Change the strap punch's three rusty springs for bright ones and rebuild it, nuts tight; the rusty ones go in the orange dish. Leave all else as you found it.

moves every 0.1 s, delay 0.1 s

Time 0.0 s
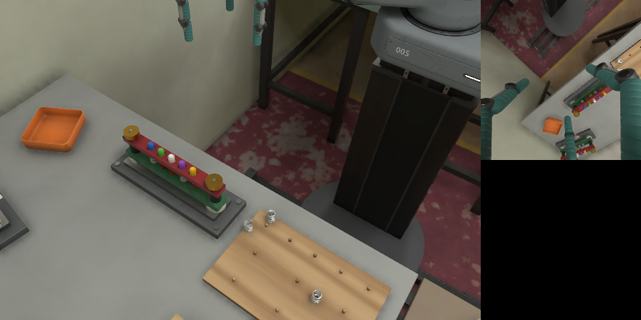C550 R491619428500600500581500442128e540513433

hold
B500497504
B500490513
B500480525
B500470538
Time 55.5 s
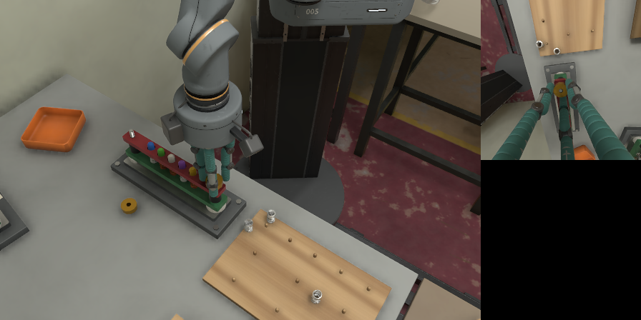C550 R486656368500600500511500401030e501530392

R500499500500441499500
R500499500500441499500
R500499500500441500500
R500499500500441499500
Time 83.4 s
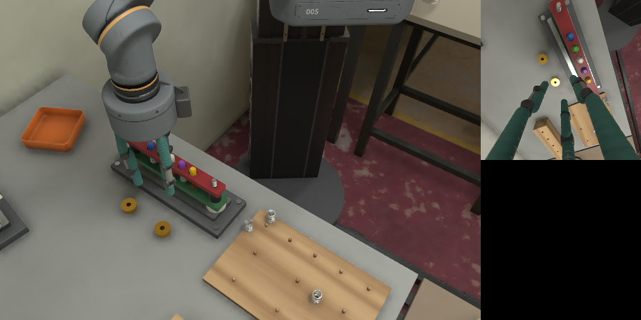C550 R463650367500600499537501593055e484533400

R503500535501516500500
R502504527501513500500
R502507516501509500500
R501505507501505500500
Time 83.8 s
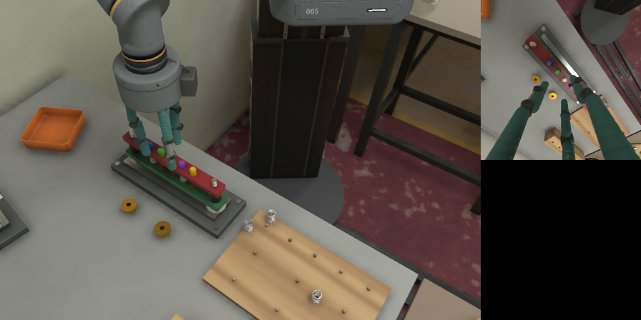C550 R464650381500600499556501583055e484528408

hold
hold
R500506500
R501512500
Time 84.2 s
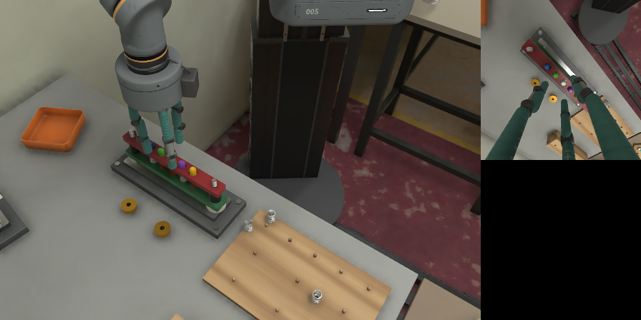C550 R464651382500600500558500581055e484528408

R501515500
R500515500
R500513501
R500509500
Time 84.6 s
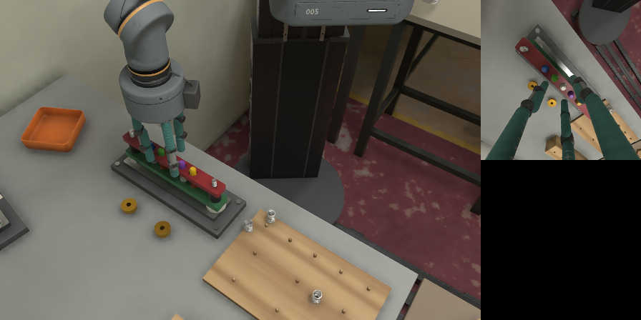C550 R464658382500600500558500581055e482531404

R500505500
R500502499
R500501500
hold
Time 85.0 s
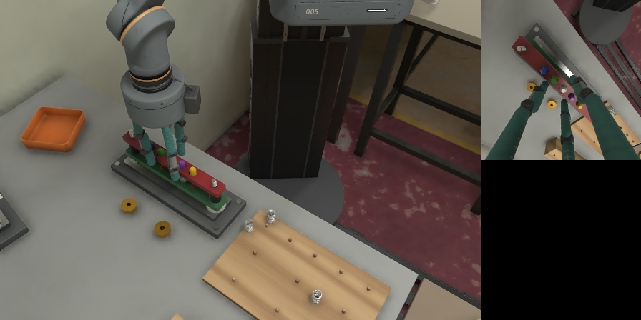C550 R464660382500600500558500581055e481533403

hold
R500500500500500499478
hold
R500500500500500500500
hold
